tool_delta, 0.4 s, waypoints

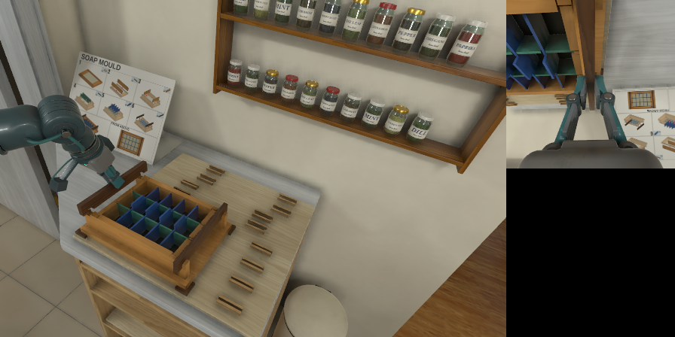R -291 512 572, 16 93 34, -91 0 43, 11. Camera 639, 8 60 80, 99 -13 0

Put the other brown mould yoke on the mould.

R506499516499500500489
